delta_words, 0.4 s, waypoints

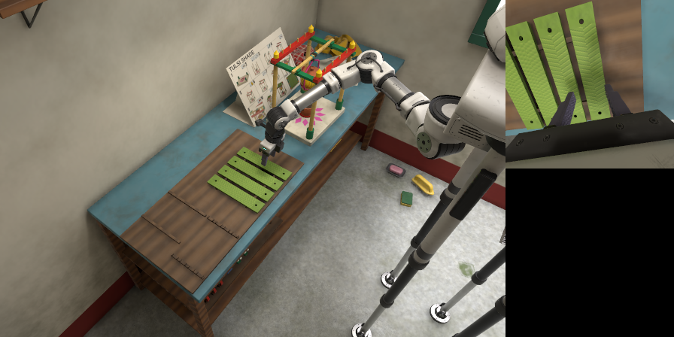R 55 1110 995, -12 99 3, 58 5 82, 54. Base. Camera 1189, -1 76 65, 100 1 0

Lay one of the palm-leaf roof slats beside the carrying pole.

R away 9 tipaway 3 cw 2 tipright 1 B500500500
